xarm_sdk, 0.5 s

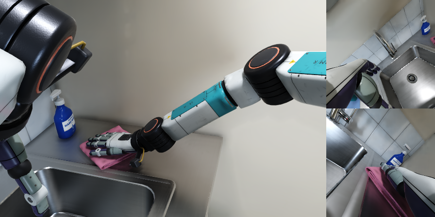R 639 -477 879, 33 -7 -94, 92 -18 34, 27, tips 55 104 75, 28 141 91, 7 151 95, -18 143 91, -40 120 81. L 528 -54 1203, 0 0 -100, -100 0 0, 93, tips 15 10 122, 21 -103 119, 4 -105 123, -13 -106 119, -28 -102 98. Camera 264 107 1438, 29 -83 -49, -95 -30 -5
right.set_servo_cartesian([639.0, -476.7, 879.5, 160.1, 0.4, 78.9])
right.set_gripper_position(250)
right.move_thumb(55.2, 104.0, 74.6)
right.move_index(27.6, 141.3, 91.0)
right.move_middle(6.5, 151.4, 94.9)
right.move_ring(-17.6, 143.1, 90.8)
right.move_little(-39.8, 120.3, 81.2)
left.set_servo_cartesian([528.5, -53.6, 1202.8, 180.0, 0.0, -90.0])
left.set_gripper_position(850)
left.move_thumb(15.0, 9.7, 122.0)
left.move_index(21.2, -103.4, 119.0)
left.move_middle(4.0, -105.0, 122.9)
left.move_ring(-12.5, -105.6, 119.4)
left.move_little(-28.4, -101.5, 98.4)

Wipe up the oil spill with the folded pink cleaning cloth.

right.set_servo_cartesian([531.6, -484.8, 869.4, 162.1, 0.3, 82.3])
right.set_gripper_position(113)
right.move_thumb(55.4, 104.2, 75.1)
right.move_index(26.2, 137.3, 94.8)
right.move_middle(4.1, 141.0, 105.8)
right.move_ring(-17.6, 141.6, 91.8)
right.move_little(-39.4, 120.5, 81.2)
left.set_servo_cartesian([529.0, -54.3, 1202.4, 180.0, 0.0, -90.0])
